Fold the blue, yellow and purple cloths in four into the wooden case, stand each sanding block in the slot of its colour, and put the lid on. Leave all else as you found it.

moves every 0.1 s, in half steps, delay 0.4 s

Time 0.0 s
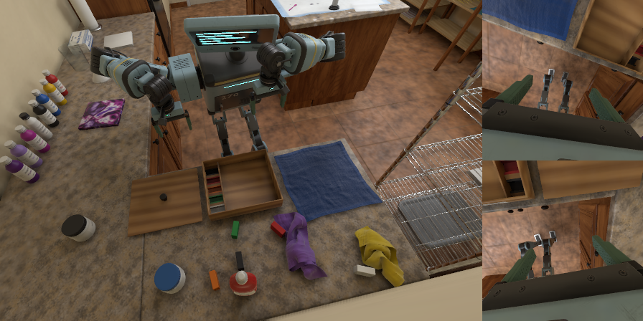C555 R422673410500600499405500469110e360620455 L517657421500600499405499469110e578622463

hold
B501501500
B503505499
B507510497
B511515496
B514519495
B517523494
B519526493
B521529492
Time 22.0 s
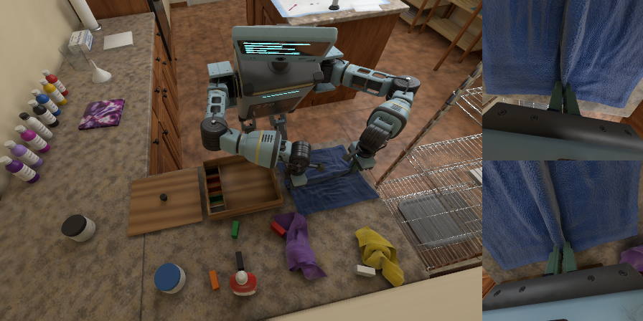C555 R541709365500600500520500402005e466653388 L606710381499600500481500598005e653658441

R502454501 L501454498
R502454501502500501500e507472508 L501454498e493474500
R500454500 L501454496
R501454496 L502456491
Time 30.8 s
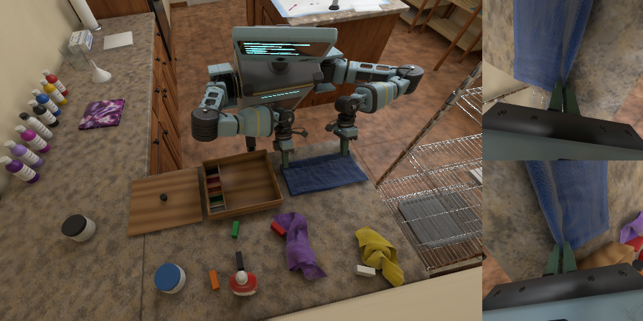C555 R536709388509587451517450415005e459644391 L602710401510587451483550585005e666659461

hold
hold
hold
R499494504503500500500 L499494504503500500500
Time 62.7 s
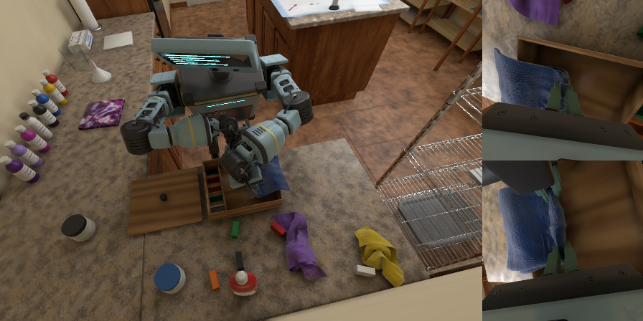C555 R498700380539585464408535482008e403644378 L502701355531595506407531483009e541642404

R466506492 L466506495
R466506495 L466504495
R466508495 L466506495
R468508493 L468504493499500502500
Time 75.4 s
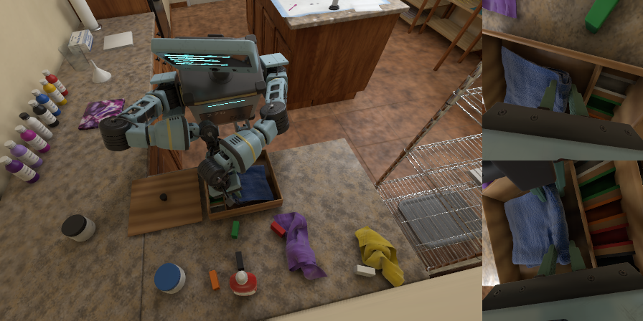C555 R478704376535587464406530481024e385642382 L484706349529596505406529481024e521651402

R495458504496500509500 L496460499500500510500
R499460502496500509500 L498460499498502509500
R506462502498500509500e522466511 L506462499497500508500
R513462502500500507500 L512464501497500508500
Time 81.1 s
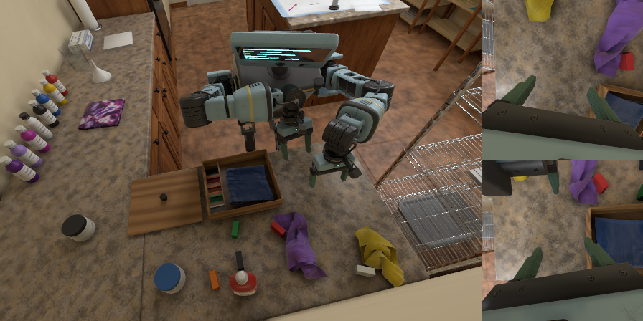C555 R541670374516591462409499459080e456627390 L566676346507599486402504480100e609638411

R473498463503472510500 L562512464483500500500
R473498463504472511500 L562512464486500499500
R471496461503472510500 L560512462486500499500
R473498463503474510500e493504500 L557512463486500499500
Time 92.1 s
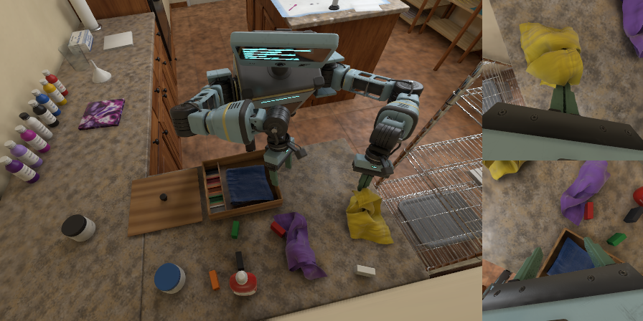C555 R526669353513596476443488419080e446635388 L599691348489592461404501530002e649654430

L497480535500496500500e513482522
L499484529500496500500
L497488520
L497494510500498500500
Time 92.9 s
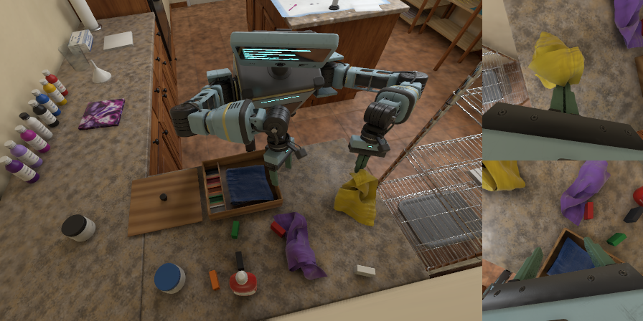C555 R526669353513596476443488419080e446635388 L597683362491591460403501524002e655649438

L501500498
hold
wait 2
R498500506500498497500 L499486502499500502500
R496500515499496492500 L495470504496500502500
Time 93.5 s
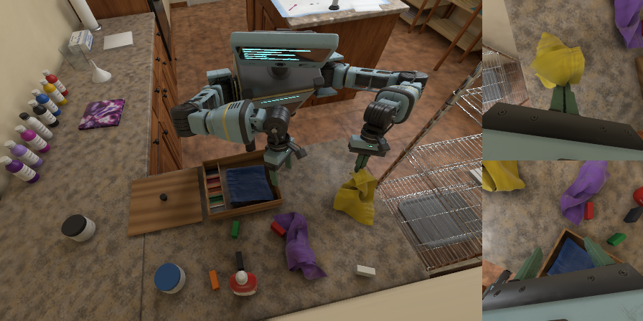C555 R526669353513596476443488419080e446635388 L597683362491591459403501523002e655649438

R492500521497494488500 L491452506493500502500
R490500527496490485500 L488442506492500501500
R490500530497490483500 L486438505492500501500
R490502530497490483500 L486438505493500502500
R489502529497490483500 L488436506493500502500e492470504
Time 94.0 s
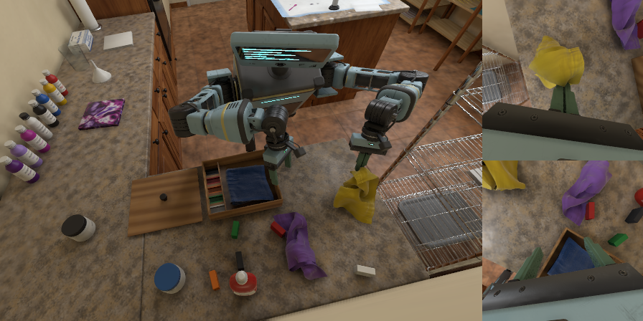C555 R525669354516596476444489418080e444635388 L597680362490590458403500523002e655648438

R489500529497490483500 L489436504492500501500e491466506
R490498530497490483500 L486436505492500501500
R492500531497490483500 L486438505493500502500
R493502530497490483500 L488438506493500502500
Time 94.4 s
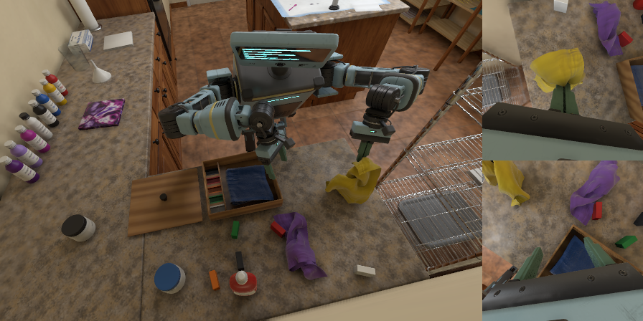C555 R523669361530592475449493414080e434639390 L594667364488587453403500524002e654644439

R493502530497490483500 L488436506490500503500
R494500528496492485500 L486436505490500503500
R497502525495494486500 L486436505489500502500
R499502522495496486500 L486438505488500503500e490472507
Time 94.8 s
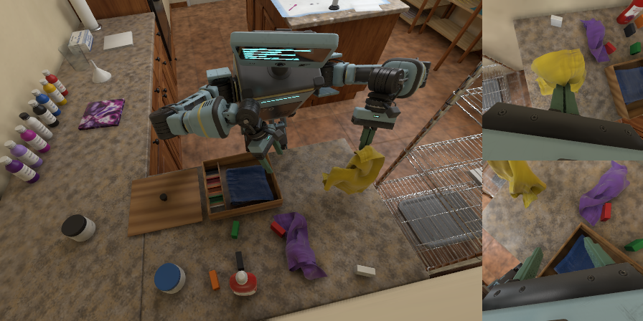C555 R521669368543587476455497411080e424644394 L591652365487584448403500524002e651637439

R497502520497496488500 L486436505488500503500e490470510
R499504522497496488500 L485436506488500503500e486476502
R499504522497496488500 L485436506488498503500e484490491
R499504522494496488500e476510519 L486436505486498502500e484490491
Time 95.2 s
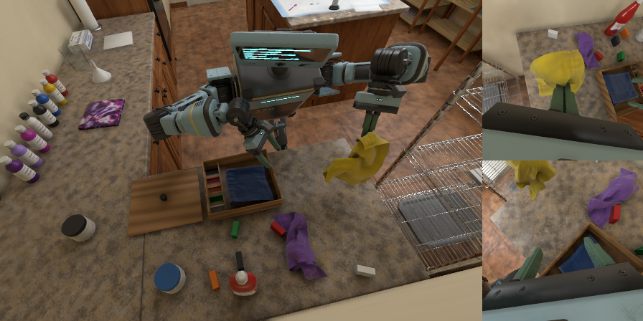C555 R520670374556579476461500408080e415649399 L588636366485579441403500524002e648630440

R500504520494494488500e476508519 L486436505486500502500e484480498
R501504523497494488500 L485436506488500503500
R499504522497496488500 L486438505488500503500
R500504517497498490500 L488450503489500502500e484492491
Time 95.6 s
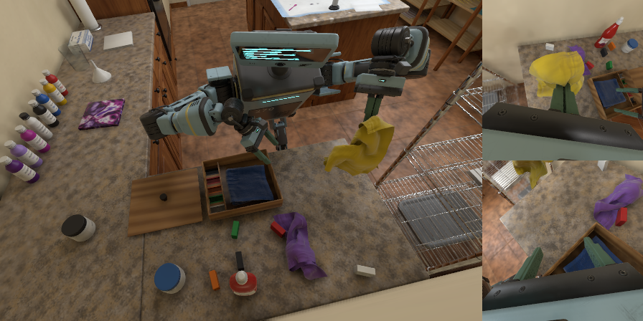C555 R519670378563574476463501407080e411652401 L585624368484574435403500524002e646627440

R500502513498498493500 L492464504492500501500e487498488
L497482500
hold
hold
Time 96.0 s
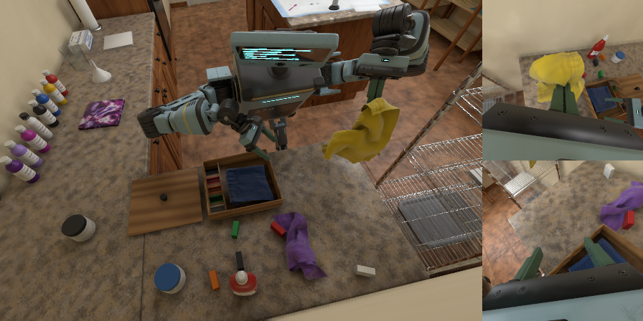C555 R519671383570567475467500406080e406654405 L582610369482567428403500524002e642622440

hold
hold
hold
hold
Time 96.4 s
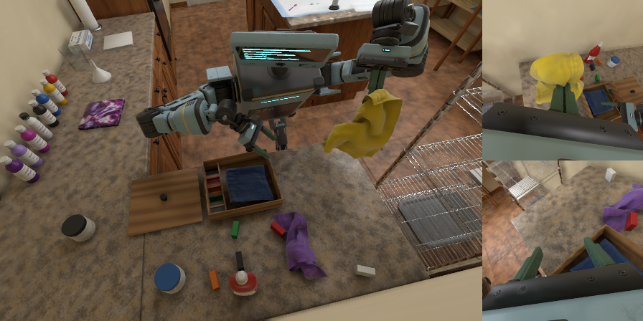C555 R519671385573564475468500405080e405655407 L581605369482564425403500524002e640622438

hold
hold
hold
hold
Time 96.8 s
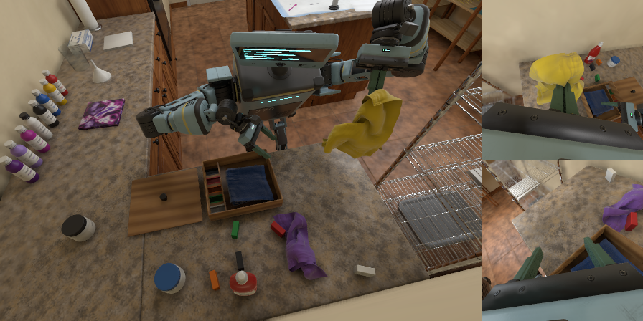C555 R519671385573564475468500405080e405655407 L581605369482564425403500524002e640622438

hold
R501498498 L501512498503500500500
R504494498498498499500 L501528496506500499500
R506488495500498497500 L502544494508500499500
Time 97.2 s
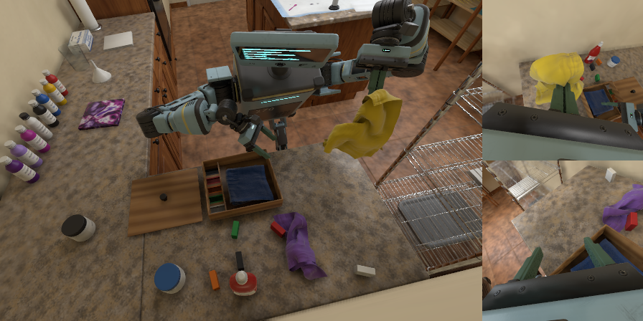C555 R519671385573564475468500405080e405655407 L581605369482564425403500524002e640622438

R508486493500500497500 L500556493511500498500
R509486494498500496500 L500560493511500498500
R509486494498498496500 L500560493511500498500
R508484493498498496500 L500560493511500498500
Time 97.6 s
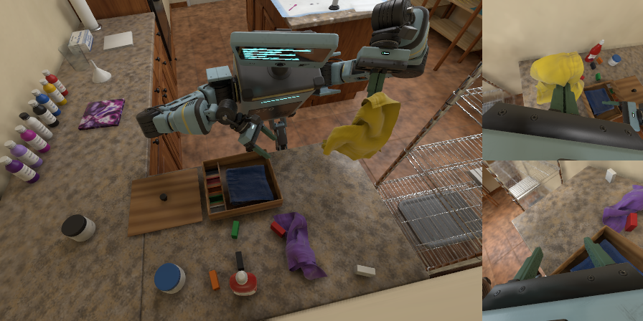C555 R520671385573564475468500405080e405655406 L581608369482566427403500524002e641623437

R508484493500498497500 L502560491511500496500e508518496
R509486494500498497500 L503560492511500496500
R509486494498498496500 L502558494511500498500
R509484494498498496500 L500560493511500498500
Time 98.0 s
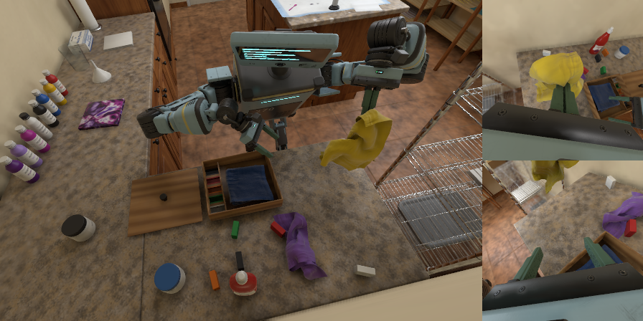C555 R522667383575562475469500405080e406655405 L581621367483572432403499524002e643629435

R508486493498500496500 L500558493511500498500
R506488495500500497500 L499546494510500497500
R505492496500498497500 L501532496507500498500
R503496500 L501516498
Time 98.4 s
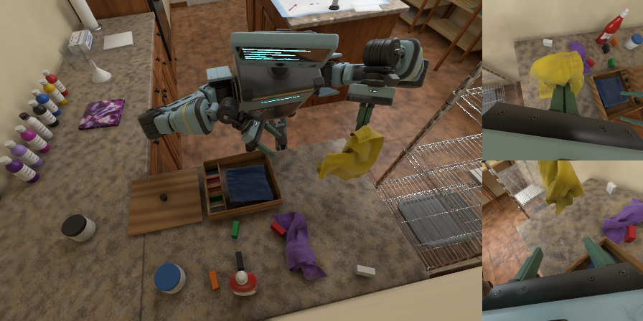C555 R524664382577559476471500404080e408654404 L582635365485578439403500524002e645635433

hold
hold
R500500500
hold
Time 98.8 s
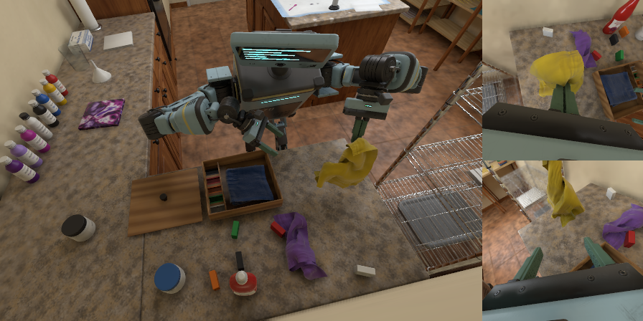C555 R525661381578557477472500404080e409654403 L582645364486582444403500524002e645638432

hold
hold
hold
hold
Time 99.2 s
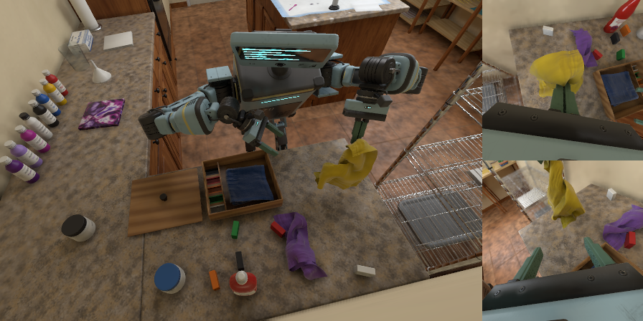C555 R525661381579557476472500404080e409654403 L582645364486582444403500524002e645638432

hold
hold
hold
hold
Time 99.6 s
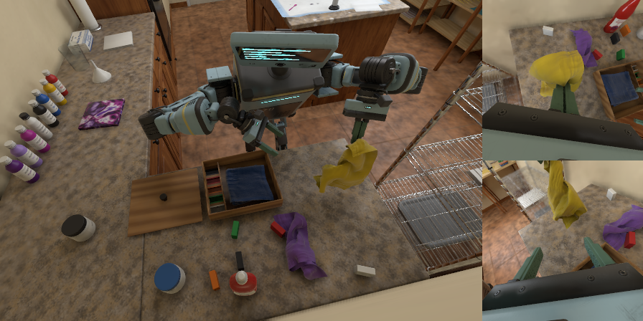C555 R525661381579557476472500404080e409654403 L582645364486582444403500524002e645638432

hold
hold
hold
hold
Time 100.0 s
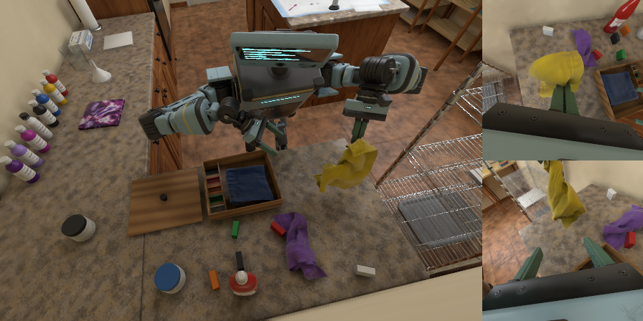C555 R525661381579557476472500404080e409654403 L582645364486582444403500524002e645638432

hold
hold
hold
hold
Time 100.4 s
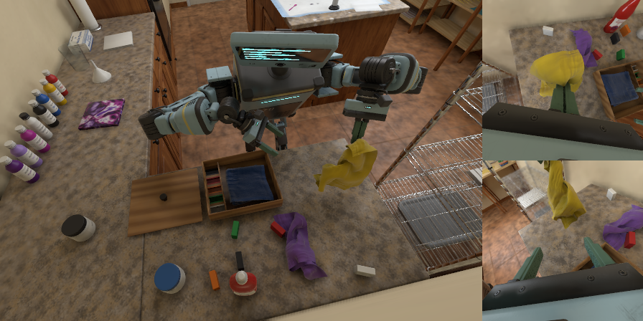C555 R525661381579557476472500404080e409654403 L582645364486582444403500524002e645638432

hold
R504502498494498501494 L500498500
R511504496488494503500 L500494500
R516508495481490506494 L500488500
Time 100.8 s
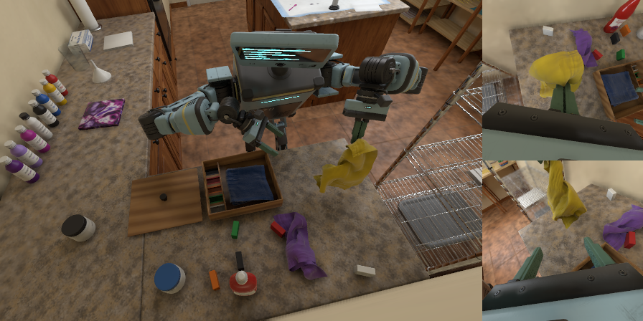C555 R525661381579557476472500404080e409654403 L582645364486582444403500524002e645638432

R519510491474488508500 L500486500
R520512493471486509494e514494488 L500484500
R520510493472486507500 L500484500
R522510491472486507494 L500484500
R522510491471486509500 L500486500
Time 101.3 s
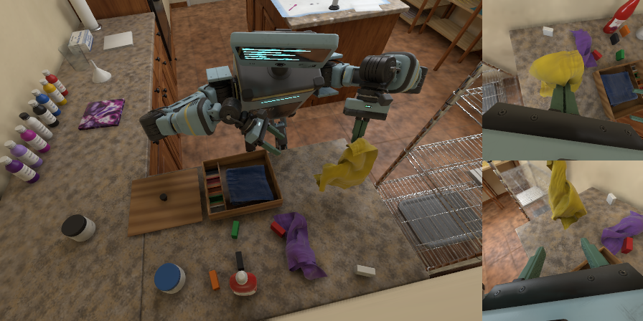C555 R527662380578557475476491403069e410654401 L582643364486582444403500524002e645637432

R522508491470486507500 L500486500
R520510493472488507500 L500484500
R520512493472488507500 L500484500
R522510494472486507500 L500484500500498500500
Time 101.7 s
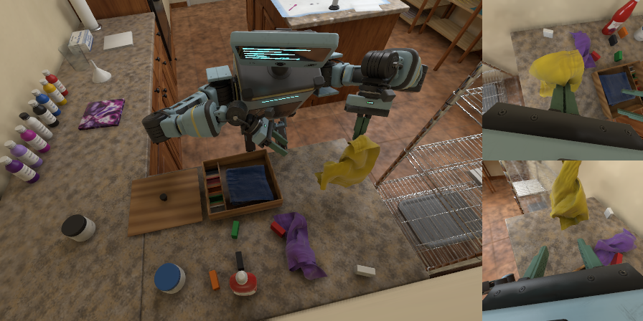C555 R532665378578556471487469406057e414653398 L582640364486582444403500524002e644635432

R520510493472486507500 L500486500
R522510491471486509500e517496490 L500484500e496488505
R522510491471486509500e517494490 L500484500e495484506
R522508494472486507500 L500484500e496492502
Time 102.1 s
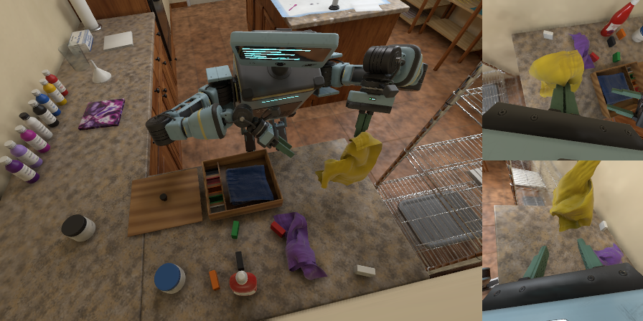C555 R537667376578553467499448415057e418654395 L582637364486582445403500524002e642634431

R520508493472488507500 L500486500e496494499
R522510491472488507500 L500486500
R522510491472486507500 L500486500
R520508493471486509500 L500486500
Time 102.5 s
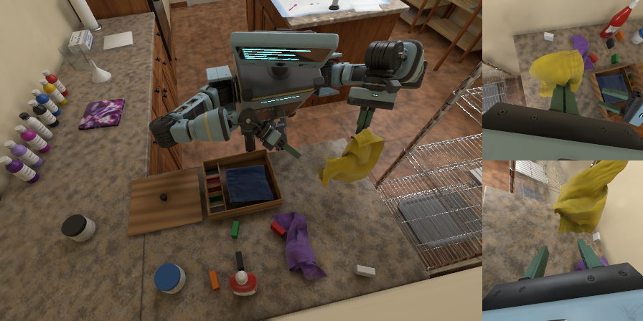C555 R542669375579551464512431428057e422654393 L582633364486582444403500524002e641631432

R520508493471486509500 L500484500
R522510494472486507500 L500484500
R522510494472486507500 L500484500
R520510493472488507500 L500486500
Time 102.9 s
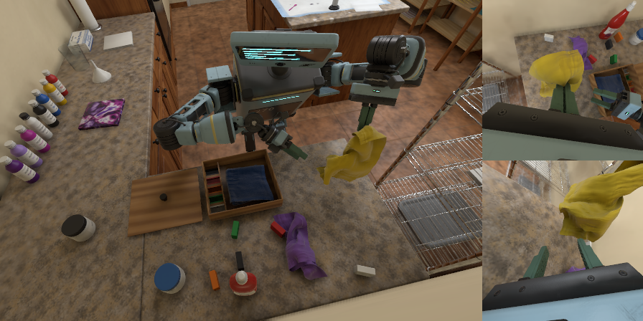C555 R546671373580547462522419446057e425654390 L582630364486582444403500524002e640630432

R516506495476490505500 L500488500
R512504497485492504500 L500492500
R506504499493496502500 L500496500
hold
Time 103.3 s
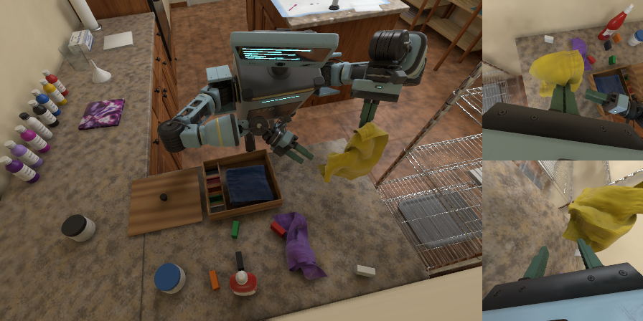C555 R551673371581543461532411468057e429655388 L582627364486582445403500523002e639628432

R500500500
hold
hold
R505500496
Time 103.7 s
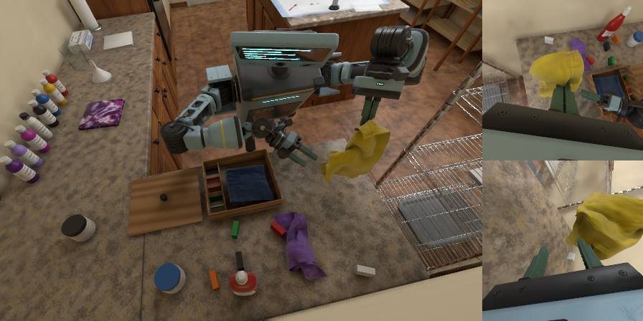C555 R554674371582541460537409482057e431655387 L582625364486582444403500524002e638627432

R512500494
R519502491
R524504491
R526504489
R527502487498500499500
R526502489
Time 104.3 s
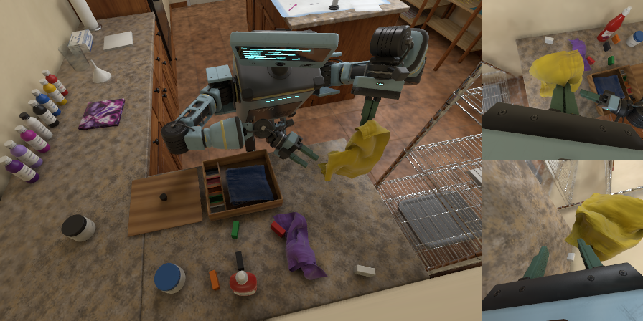C555 R555674370582541460537409482057e433655387 L582625364486582444403500524002e638627432

R527502490
R527502487e528492493
R526502489e522492494
R520500493
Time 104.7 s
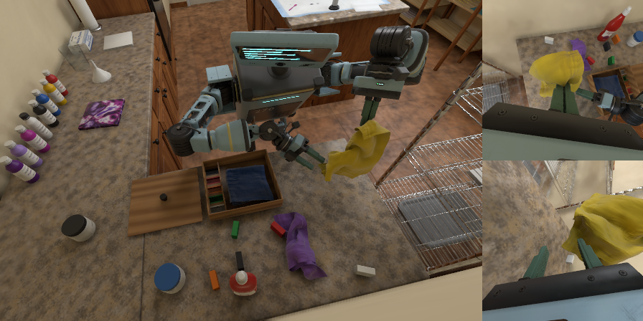C555 R561675367582541460536409482057e438656384 L582625364486582444403500523002e638627432

R514502495
R508500496
hold
hold
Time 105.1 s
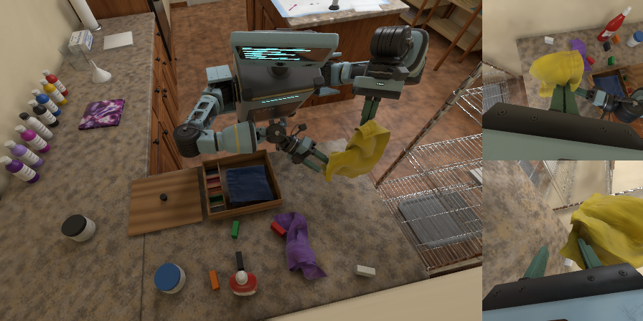C555 R567675365582540460536408482057e444655383 L582625364486582444403500523002e638627432

hold
R497500500500500500460
R498500499500500500460
R500500500500500500460
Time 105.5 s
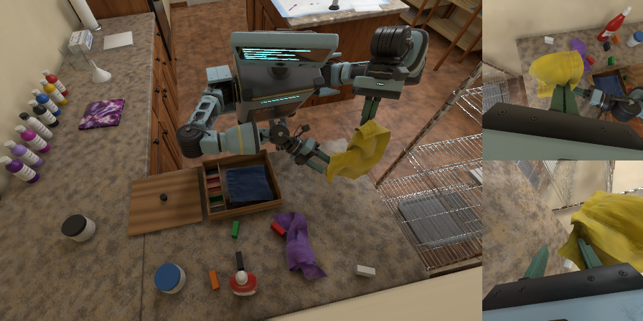C555 R569675364582540460536408482057e446656382 L582625364486582444403500524002e638627432

R502500501500500500460
hold
R500500500
hold
